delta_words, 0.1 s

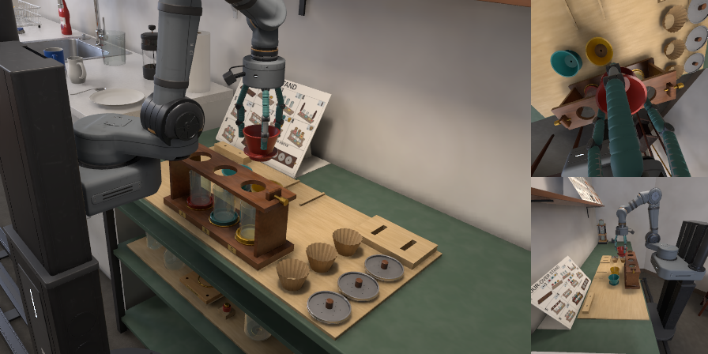R 11 456 1107, 1 100 0, 93 -1 -37, 91. Base. Camera 1500, 2 46 89, 100 -5 0

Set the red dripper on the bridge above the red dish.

R left 50 up 10 away 15 tipleft 1 close 7 B500500500
